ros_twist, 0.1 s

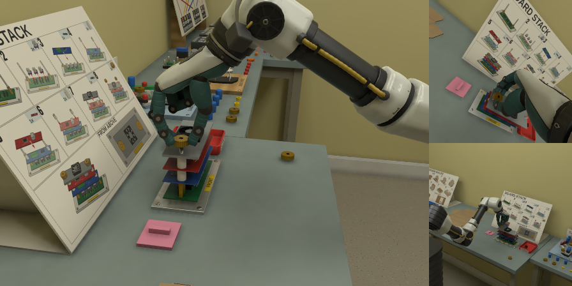R 659 -240 116, 1 -1 -100, 99 -15 2, 17, tips 15 29 124, 24 61 125, 6 62 125, -10 43 56, -22 42 51. Base. Camera 613 376 372, -1 -92 -40, -100 -1 3

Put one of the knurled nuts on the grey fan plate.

twist: {linear: {x: 0.005, y: -0.006, z: -0.024}, angular: {x: 0.00, y: 0.00, z: 0.00}}
gripper: {position: 0.003}
thumb: {thumb_x: 0.000, thumb_y: 0.000, thumb_z: 0.000}
index: {index_x: 0.000, index_y: 0.000, index_z: 0.000}
middle: {middle_x: 0.000, middle_y: 0.000, middle_z: 0.000}
ring: {ring_x: 0.000, ring_y: 0.000, ring_z: 0.000}
little: {little_x: 0.000, little_y: 0.000, little_z: 0.000}
cmd_vel: {linear: {x: 0.000, y: 0.000}, angular: {z: 0.00}}
